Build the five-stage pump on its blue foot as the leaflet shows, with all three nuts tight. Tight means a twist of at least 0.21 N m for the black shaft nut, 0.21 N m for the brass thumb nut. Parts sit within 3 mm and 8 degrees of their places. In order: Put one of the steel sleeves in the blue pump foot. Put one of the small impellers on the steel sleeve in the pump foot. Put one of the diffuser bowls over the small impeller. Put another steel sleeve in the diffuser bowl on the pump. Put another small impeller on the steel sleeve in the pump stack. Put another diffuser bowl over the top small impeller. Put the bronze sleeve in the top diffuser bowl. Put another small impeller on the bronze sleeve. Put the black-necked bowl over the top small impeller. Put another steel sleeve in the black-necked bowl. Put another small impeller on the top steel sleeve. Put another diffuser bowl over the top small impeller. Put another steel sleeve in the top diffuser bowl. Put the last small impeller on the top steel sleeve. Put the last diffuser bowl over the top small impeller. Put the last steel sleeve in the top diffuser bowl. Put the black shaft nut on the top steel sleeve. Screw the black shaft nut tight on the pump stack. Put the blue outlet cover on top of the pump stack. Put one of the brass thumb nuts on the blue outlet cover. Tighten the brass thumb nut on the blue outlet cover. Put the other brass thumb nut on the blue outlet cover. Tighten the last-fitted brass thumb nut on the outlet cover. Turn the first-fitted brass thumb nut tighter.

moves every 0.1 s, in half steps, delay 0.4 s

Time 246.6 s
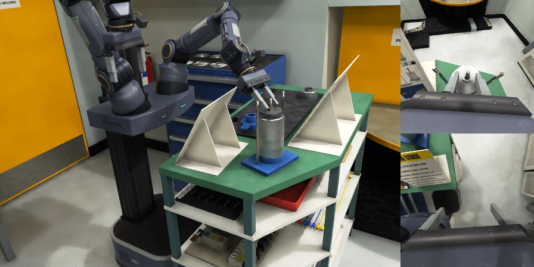C524 R445559498500600500446500416110e393496557 L553597512547568444423500436038e526533621

L533502607507484507500e510472574
L552518607507482507500e512482568
L559522607507482507500e509486567
L559522602505482509500e508490563
L560522601505480509500e506492560
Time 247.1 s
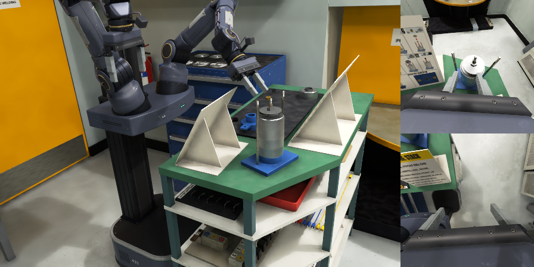C524 R444559498500600500446500416110e393496557 L548589532548570447426500432057e526521638

L561522603507480507500e504492559
L559522602507482507500e501494556
L560522604507482507500e499496555
L559522602506482506500e498498550
L558522601506482506500e499500548
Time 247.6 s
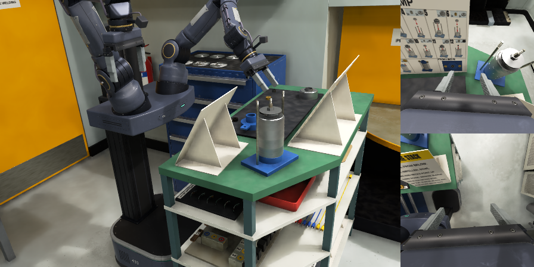C524 R445559498500600500446500416110e393496557 L565596561551576460440499420062e528518655

L559522602506482506500
L559520602502482503500
L560518601501482497500
L559518600500482493500
L560518597499482491500
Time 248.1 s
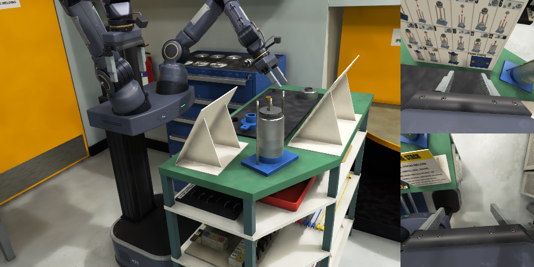C524 R445559498500600500446500416110e393496557 L581602587552581473454500411062e527517668

L561518599496482490500e499506533
L560518601496482490500e502508534
L559518600499482491500e503510528
L560518601499482491500
L558518598496482490500
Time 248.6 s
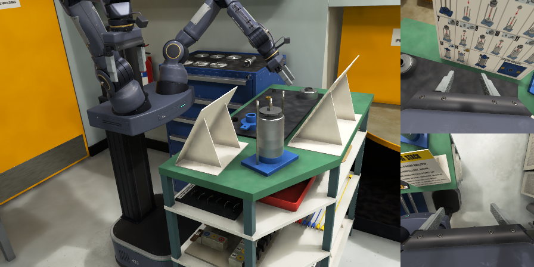C524 R445559498500600500446500416110e393496557 L595606610559579481467501406062e525517678

L559518600496482490500
L560518601498482489500
L558518598499482491500e515530528
L556524595499484491500
L553528589499488494500
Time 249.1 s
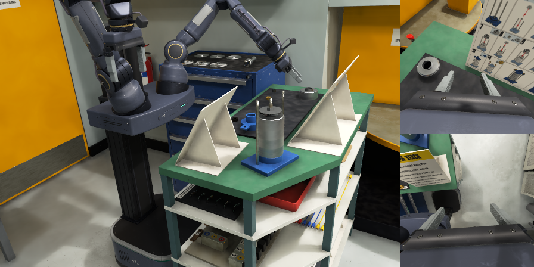C524 R445559498500600500446500416110e393496557 L612612636567573489483501401062e527520684

L545530576
L533528557
L520520537
L510510520
L504502510
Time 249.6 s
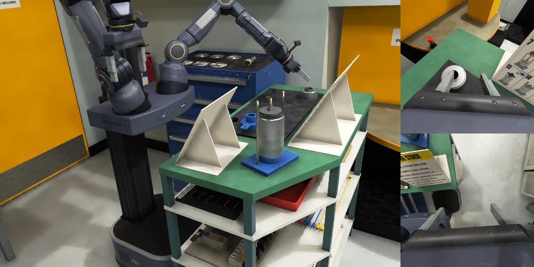C524 R445559498500600500446500416110e393496557 L627618660573569497496500400062e531529690

hold
hold
hold
hold
hold
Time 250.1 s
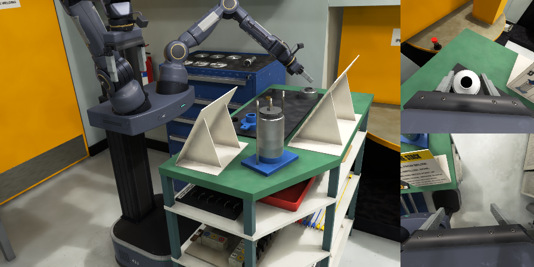C524 R445559498500600500446500416110e393496557 L631623667573569497496500400062e533532692

L497498495
hold
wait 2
L498520501499500498500
L500544500
L500554500
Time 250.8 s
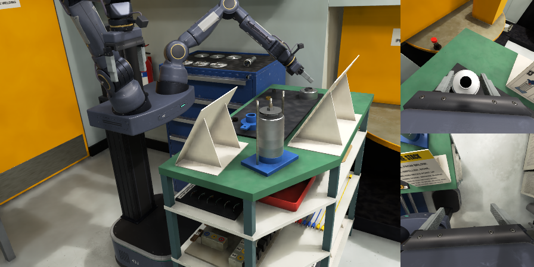C524 R445559498500600500446500416110e393496557 L631623667573569497496500400062e533532691

L500546500
L498526501
L497510502
L497498499
L497498499500500500460
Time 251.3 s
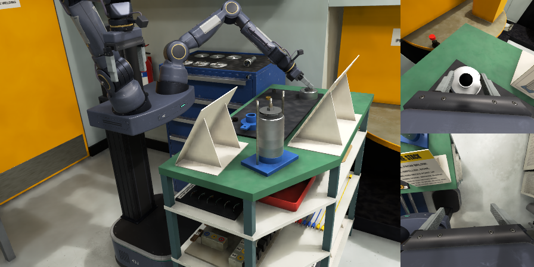C524 R445559498500600500446500416110e393496557 L631632667573568497496500400062e536540695

L497498499500500500460
L498498501500500500460
hold
L498498501500500500460
L497498499500500500460
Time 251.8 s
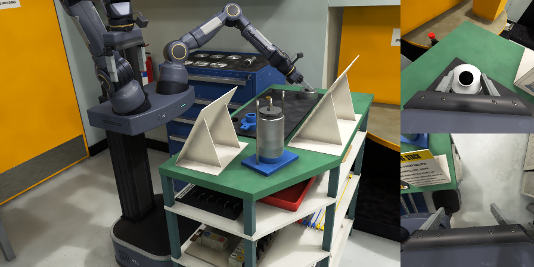C524 R445559498500600500446500416110e393496557 L631634667573568497496500400062e537541695

L497498499500500500490
L497498499500500500490
L497498499500500500490
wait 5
L497472499
L495444496
L491414482501502497500e472436477
L480406463501506497500e466432476
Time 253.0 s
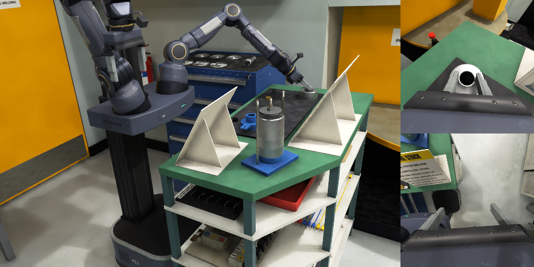C524 R445559498500600500446500416110e393496557 L631634667573568497496500400040e537541695

L467416438500510500500e466438476
L457436419500516500500
L451452406500518500500
L450456404500518500500
L449458402500520500500
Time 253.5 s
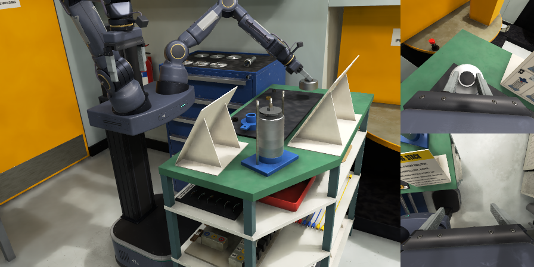C524 R445559498500600500446500416110e393496557 L628616660573568494492500400040e530526690

L449460402499520498500
L450460404499518498500
L450460404500518500500e488484481
L448460405500518500500
L448460405500518500500
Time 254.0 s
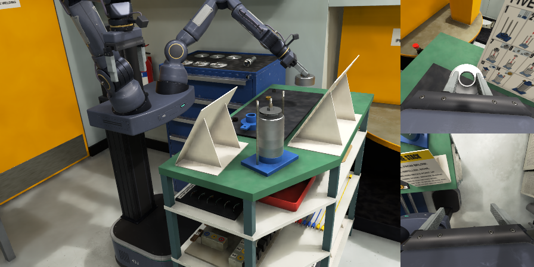C524 R445559498500600500446500416110e393496557 L614604632571568481474500403040e524517684

L450458404499518498500
L450460404499520498500
L447458403500520500500
L449460407500518500500
L446458402499518498500e508502474
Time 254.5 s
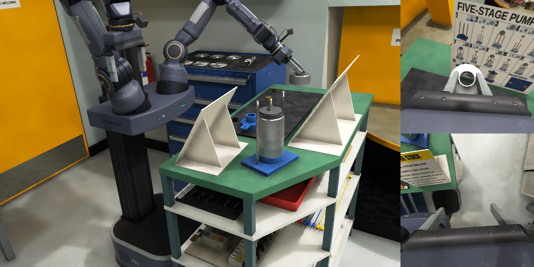C524 R445559498500600500446500416110e393496557 L602595610567568471461500408040e521513678

L447460403499518498500
L448458405500520500500
L449458407498518501500
L448460405497518499500
L447458403499518498500
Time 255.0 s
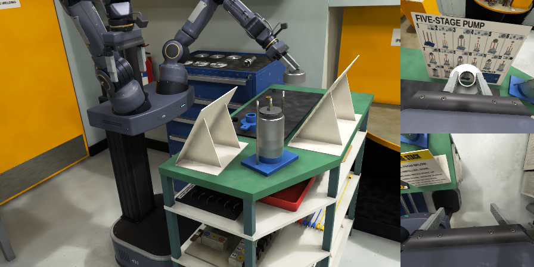C524 R445559498500600500446500416110e393496557 L588585582561568460445501417040e522512672

L447460406499518498500
L447460406499520498500
L444464405500520500500
L442470406500518500500e513520440
L438478407497514499500e508520434
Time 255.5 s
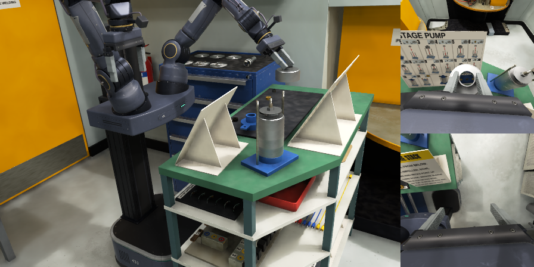C524 R445559498500600500446500416110e393496557 L576576560555568451433500426040e524514661

L437488410497508499500
L435498413
L434506421
L440508434
L455508450
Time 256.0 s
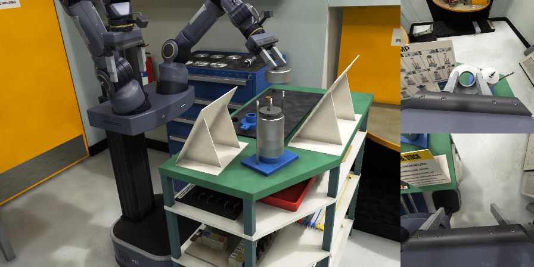C524 R445559498500600500446500416110e393496557 L560570533547568444423500436040e525518645

L472504470
L484500486
L492498495
hold
hold
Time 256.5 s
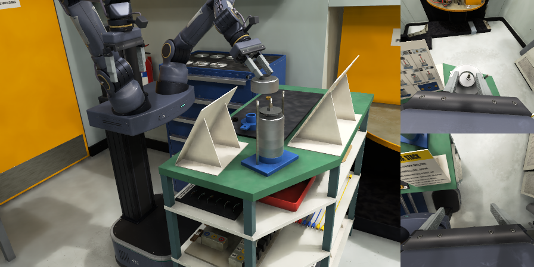C524 R445559498500600500446500416110e393496557 L548573519547568444423500436040e521521629

hold
hold
L499496506
L500496507
L501496509
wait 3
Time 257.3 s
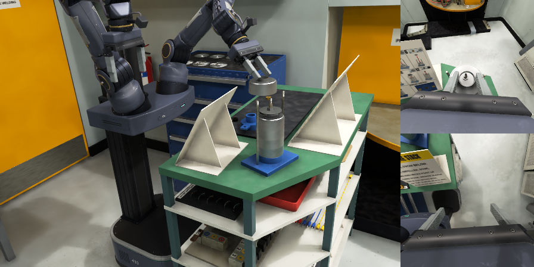C524 R445559498500600500446500416110e393496557 L547573518547568444423500436040e520521629

L514502484500500500500
L527514467
L527544467e515544463
L518570480
L510578494500500500500
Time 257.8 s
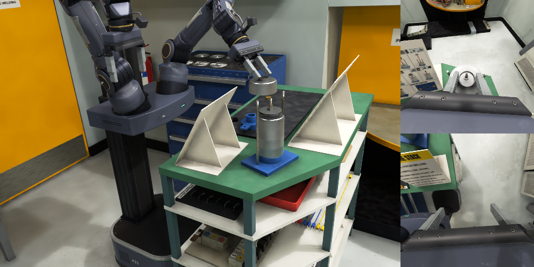C524 R444559498500600500446500416110e393496557 L549573517547568444423500436040e521521628

L503564501
L498544504
L496530505500500500518
L498512504
hold
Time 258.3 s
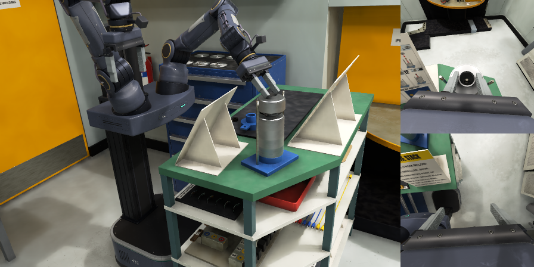C524 R445559498500600500446500416110e393496557 L553590511547568444423500436040e524530621

hold
hold
hold
hold
hold
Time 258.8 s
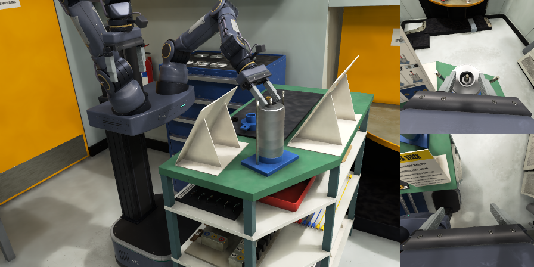C524 R445559498500600500446500416110e393496557 L553593512547568444423500436058e524531620

L487484520
L470470540500500500484
L462456564
L465460580500496500500e492446564
L484474592500482500500e490452560
L506494597500468500500
L522508604500462500500
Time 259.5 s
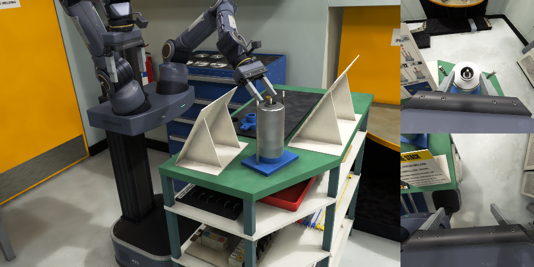C524 R444559498500600500446500416110e393496557 L547587521547568444424500435058e522524626

L530516606501460502500
L535520610501458502500
L534520608500460500500
L534518608500460500500
L535518610502460499500e498490532
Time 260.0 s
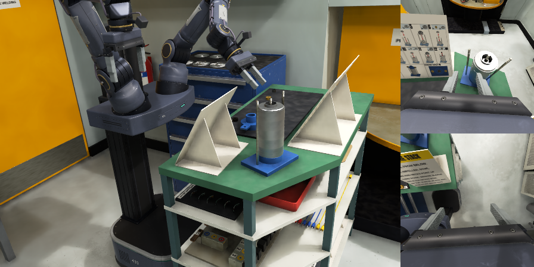C524 R445559498500600500446500416110e393496557 L550587546561568460445500416042e519514639

L531518608503460501500e500494531
L531520610501460502500e499494529
L530518609500460500500e498492527
L531518608500460500500
L530518609500460500500
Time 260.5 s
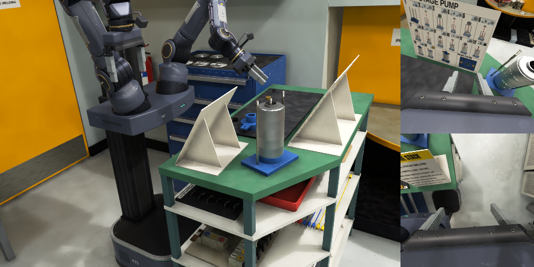C524 R445559498500600500446500416110e393496557 L559592571571568481474500403042e517510648

L530518609500460500500
L526518606500460500500
L528520610502460499500
L527518608502460499500
L526518606500460500500
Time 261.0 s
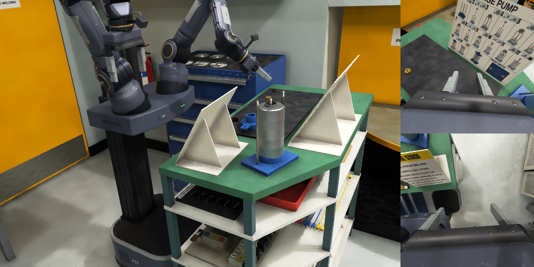C524 R445559498500600500446500416110e393496557 L567597601573568509513500401042e516508655

L525518609500460500500
L526518606500462500500
L526518606500460500500e513510525
L526518606500460500500e516512526
L524518607500460500500
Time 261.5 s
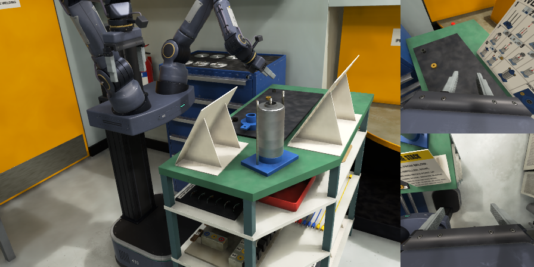C524 R445559498500600500446500416110e393496557 L574602626566568532544500410042e517508661

L524518607500460500500
L522518604500462500500
L522518604500462500500
L520518605500460500500
L522518604500460500500
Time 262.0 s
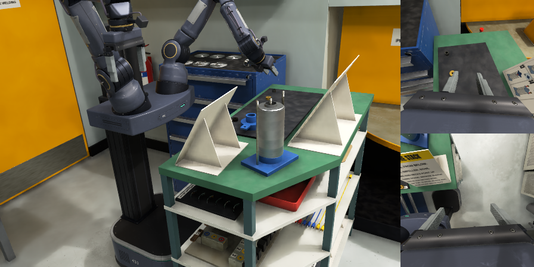C524 R445559498500600500446500416110e393496557 L582608656549568554575500433042e520511667

L522522600502462499500
L520532596502462499500
L518548583500476500500
L519564573e534544521
L514564557500500500500e532544518
